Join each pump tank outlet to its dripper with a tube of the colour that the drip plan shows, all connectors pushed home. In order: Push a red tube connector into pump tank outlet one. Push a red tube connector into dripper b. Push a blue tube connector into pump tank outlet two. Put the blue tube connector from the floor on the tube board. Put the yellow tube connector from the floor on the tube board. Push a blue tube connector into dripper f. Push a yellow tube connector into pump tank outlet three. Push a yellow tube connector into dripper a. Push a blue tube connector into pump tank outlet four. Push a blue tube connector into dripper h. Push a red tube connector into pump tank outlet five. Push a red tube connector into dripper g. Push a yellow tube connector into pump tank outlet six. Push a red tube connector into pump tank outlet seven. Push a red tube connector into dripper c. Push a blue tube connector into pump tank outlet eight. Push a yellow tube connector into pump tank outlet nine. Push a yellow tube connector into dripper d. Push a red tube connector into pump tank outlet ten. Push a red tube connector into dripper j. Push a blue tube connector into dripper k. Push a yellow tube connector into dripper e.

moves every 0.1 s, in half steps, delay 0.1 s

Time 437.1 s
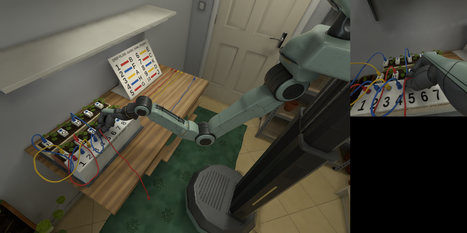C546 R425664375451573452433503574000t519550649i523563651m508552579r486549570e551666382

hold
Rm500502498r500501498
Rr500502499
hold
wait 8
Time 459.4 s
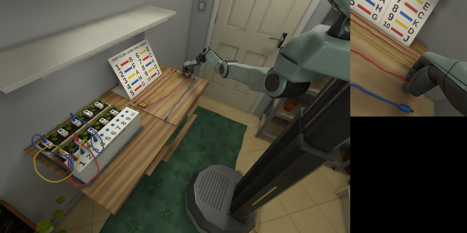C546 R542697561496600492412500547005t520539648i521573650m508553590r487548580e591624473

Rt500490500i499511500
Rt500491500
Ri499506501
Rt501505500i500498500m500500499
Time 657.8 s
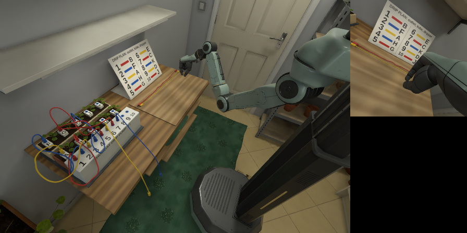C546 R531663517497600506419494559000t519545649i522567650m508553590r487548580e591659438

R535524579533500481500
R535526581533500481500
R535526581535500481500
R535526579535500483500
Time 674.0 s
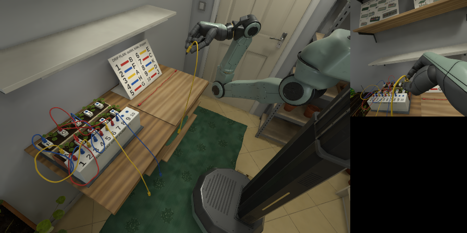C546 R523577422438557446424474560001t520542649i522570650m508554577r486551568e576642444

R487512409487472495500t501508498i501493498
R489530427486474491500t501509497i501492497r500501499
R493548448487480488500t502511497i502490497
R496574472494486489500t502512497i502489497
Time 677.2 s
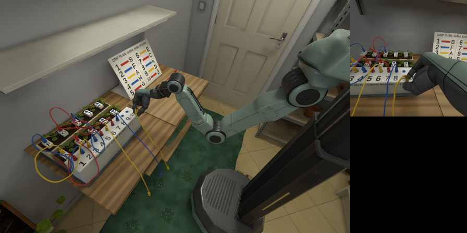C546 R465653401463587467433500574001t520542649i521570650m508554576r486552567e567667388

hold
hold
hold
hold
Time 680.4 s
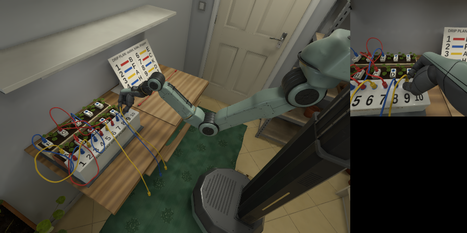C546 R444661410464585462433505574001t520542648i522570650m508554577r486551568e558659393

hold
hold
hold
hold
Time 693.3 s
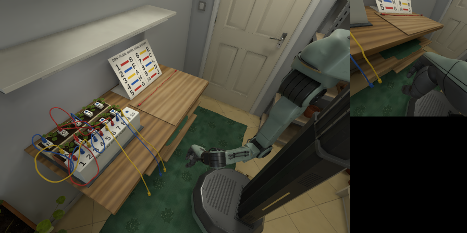C546 R536719369467594494507509599015t519532648i520579650m508553589r487549580e631684380

R502560502
R502520502
hold
hold
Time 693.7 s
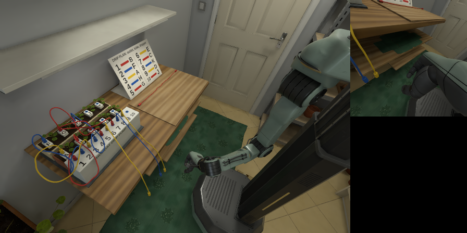C546 R536730369467594494507509599015t519532648i520579650m508553589r487549580e633684380

R467512499502502502500
R434528499505504505500
R422532498506506507500
R422532498506508509500
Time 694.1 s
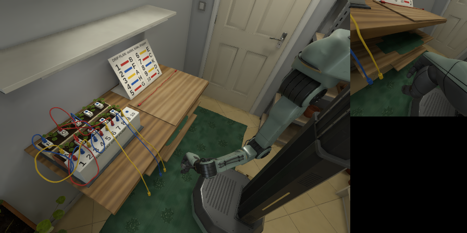C546 R527734369465594497509507599015t519532648i520579650m508553589r487549580e624685376

R424530499506508509500
R431528500506506507500
R457516501
R486504501500500502500
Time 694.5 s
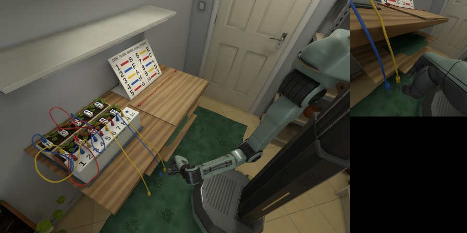C546 R511740369460592503514503599015t519532648i520579650m508553589r487549580e612684370

R500498500
hold
hold
hold
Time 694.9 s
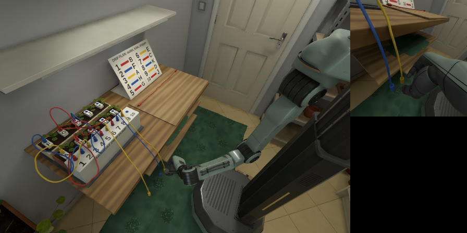C546 R510740369460591503514503599015t519532648i520579650m508553589r487549580e612684370

R490502502
R482504504500500498500t501504499i501496499m499500499r500500499
R478504504499500496500t500501500i500499500m499500500r500500501
R480504502t500501500r500500501
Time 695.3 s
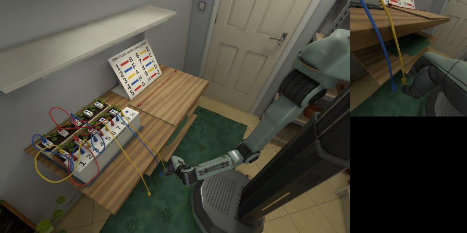C546 R508741370460592503514503599012t520534648i521577649m508553589r487549579e609684370

R488502500t500504500i500497500m500500498r500500498
Rt501506499i501494499m500500496r500500496
Rt500499500i500501500m500500501r500500501
Rt500499500i500501500r500500502
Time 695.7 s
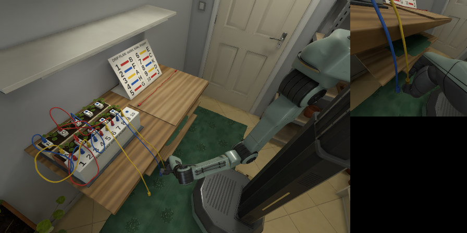C546 R505742370461592502514503599006t520538648i521574649m508553586r487549577e607683369

Rt500502500i500497500m500500501r500500499
Rt500501501i500499501m500500501r500500501
Rt500502501i500498501r500500501
Rt499502501i500497501
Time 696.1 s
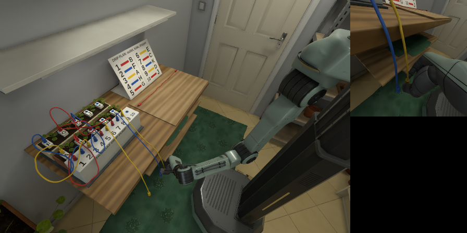C546 R505742370461592502514503599007t520538648i521575650m508552589r487548579e607683369

Rt499504500i500494500
Rt500505500i501493500
Rt500505500i501493500
Rt501503499i501496498
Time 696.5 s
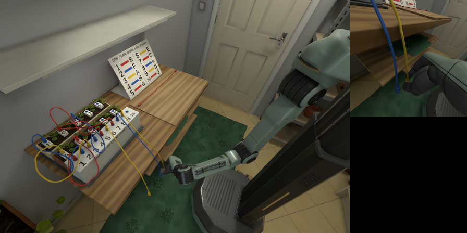C546 R505742370461592502514503599002t519540649i521570651m508552589r487548580e607683369

Rt501507497i501492496m500500497r500500497
Rt501509497i501492496m500500496r500500496
hold
Ri501492498m500500496r500500497
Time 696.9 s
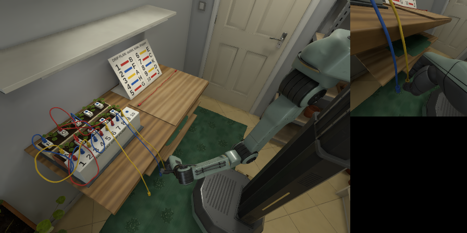C546 R505742370461592502514503599001t519541649i522569650m508553586r487549577e607683369

Rm500500496r500500497
hold
Rm500500496r500501497
hold
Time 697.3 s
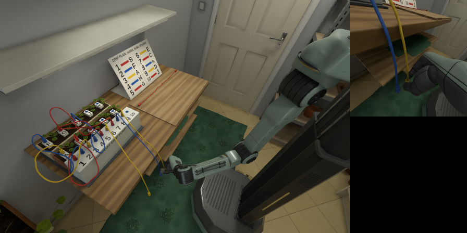C546 R505742370461592502514503599001t519541649i522569650m508553582r487549573e607683369

Rm500500496r500501497
R500502500
Rm500501497r500501497
hold
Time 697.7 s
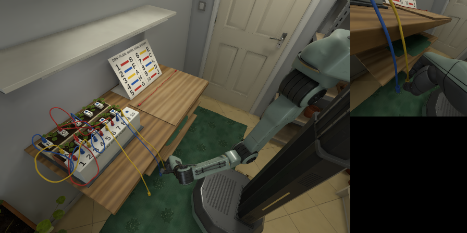C546 R505742370461592502514503599001t519541649i522569650m508553578r487550570e607683369

hold
R504454499500488500500t502512496i502488496r500501499
R508408498500476502500t502515496i503486495
R510394500501474504500
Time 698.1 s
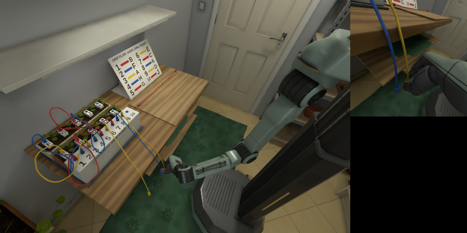C546 R506735370461592500507503600001t519541648i522569650m508554576r487551568e611684371

R508396500499474504500i502486495
R506396499499472504500
R506396499501472504500
R504396499501474504500
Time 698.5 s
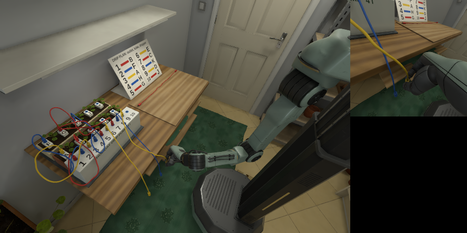C546 R508711369459591491486504599000t519542649i522568650m508554576r487552568e617685373

R502396500499474504500
R496396499499476504500
R491396498501476504500
R485396497500478502500
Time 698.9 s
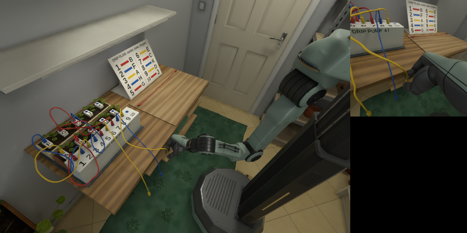C546 R507688368459589483467503594000t519542649i522568650m508554576r487552568e612684372

R481398496498480502500
R475400497498480502500
R473400497501480504500
R473400497502480508500
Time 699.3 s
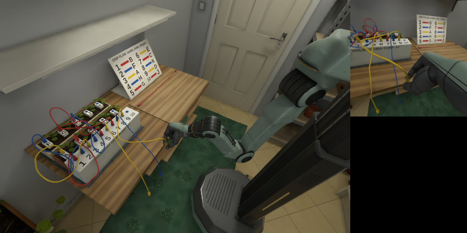C546 R503665367460589476453503588000t519542649i522568650m508554576r487552568e595681369

R474400495503480514500
R476400495506482519500
R476400495506482521500
R476400495508486521500
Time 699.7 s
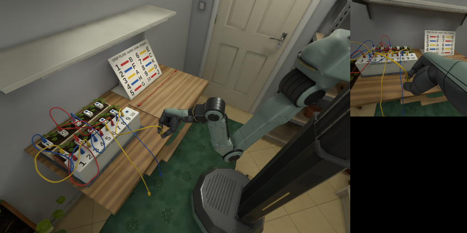C546 R497642366454585473440493580000t519542649i522568650m508554576r487552568e579675367

R476402495510490520500
R476402495508486521500
R477408497504482522500
R486444501501488514500
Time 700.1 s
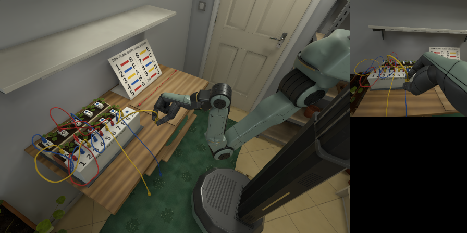C546 R491620365445579473434479572000t519542649i522568650m508554576r487552568e565666366

R496482501
hold
hold
hold
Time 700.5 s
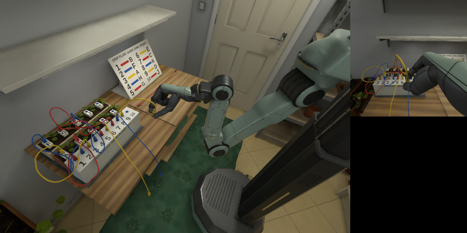C546 R490615365443577471432476569000t519542649i522568650m508554576r487552568e563665366

R500500502
B503500500
B511500500
B523500500
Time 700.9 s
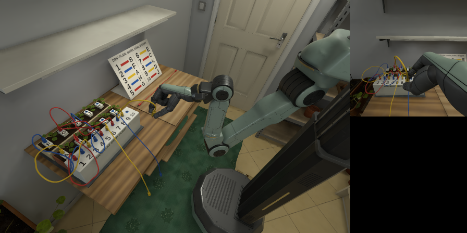C546 R490615365442576471432476570000t519542649i522568650m508554576r487552568e562665367

Rt503515495 B535500500
B544500500
B550500500
B554500500
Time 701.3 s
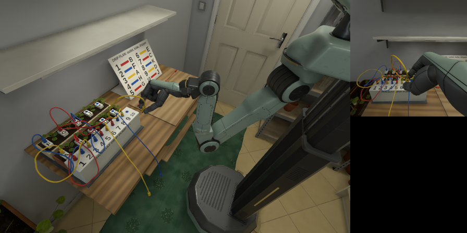C546 R475615373442576471432476570000t520542649i522568650m508554576r487552568e545666376

B554500500
B550500500
B544500500
B536500500
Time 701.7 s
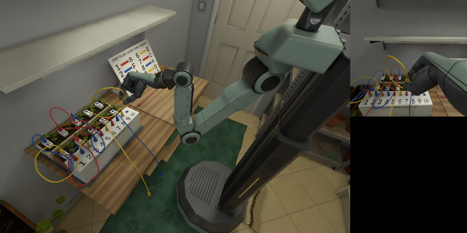C546 R454616384443577471432476570000t520542649i522568650m508554576r487552568e526665386

B526500500
B514500500
hold
hold
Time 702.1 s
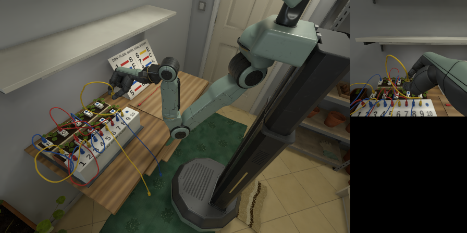C546 R445616389443577471432476570000t520542649i522568650m508554576r487552568e519665390

hold
hold
hold
hold
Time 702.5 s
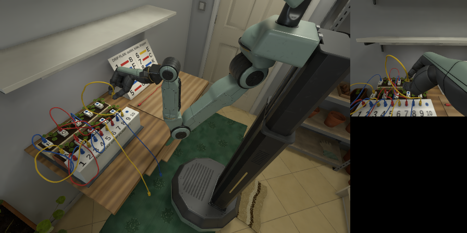C546 R446615389443576471432476570000t520542649i522568650m508554576r487552568e519665390

hold
hold
hold
hold
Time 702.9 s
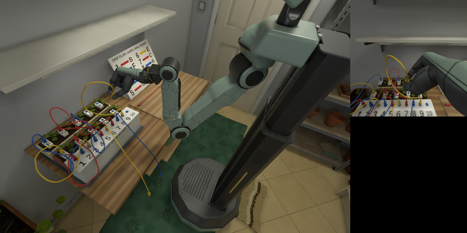C546 R446615388443576471432476570000t520542649i522568650m508554576r487552568e519665390

R482522520498500492500
R463542540496498482500
R457550550494498479500
R457550550494498481500
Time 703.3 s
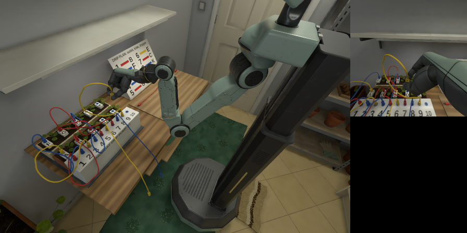C546 R441622394450581469430483569000t520542649i522568650m508554576r487552568e518665396

R462552543494496483500
R465552538497498484500
R468552535498500488500
R470554533498500490500
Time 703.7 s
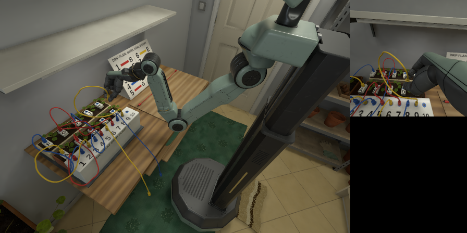C546 R433633403462585465427495568000t520542649i522568650m508554576r487552568e519665403

R475556530499500494500
R479556525499500496500
R480556522
R482558520
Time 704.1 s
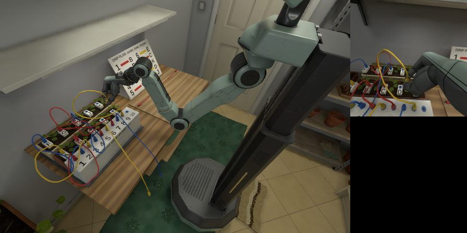C546 R428646409466587463427500568000t520542649i522568650m508554576r487552568e523668406

R482558520
R483552518
R492532510
R499510504
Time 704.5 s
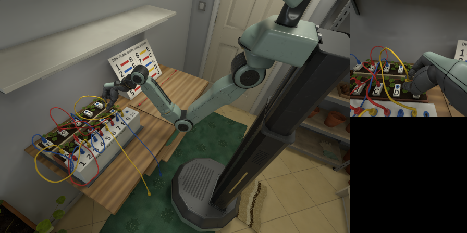C546 R424658413466587463427500568000t520542649i522568650m508554576r487552568e529671407

hold
hold
hold
hold
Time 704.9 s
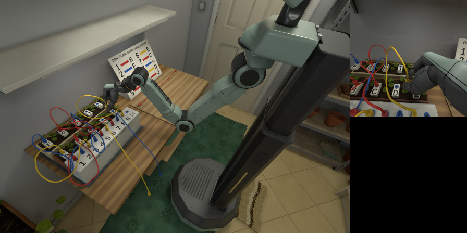C546 R424658414466587464427500568000t520542649i522568650m508554576r487552568e529671407

hold
hold
hold
R479508476
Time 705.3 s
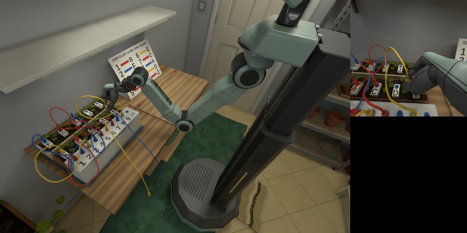C546 R424658414466587464427500568000t520542649i522568650m508554576r487552568e529671407

R458516454
R463532461
R481542479
R494532493498500502500
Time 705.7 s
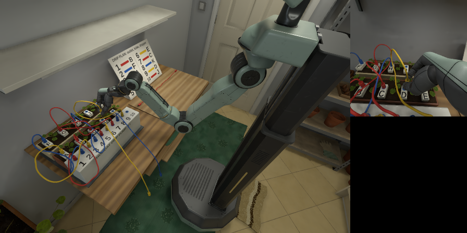C546 R417664406466587464427500568000t520542649i522568650m508554576r487552568e528671403

R500516500
hold
Rt501514496i502485495
hold
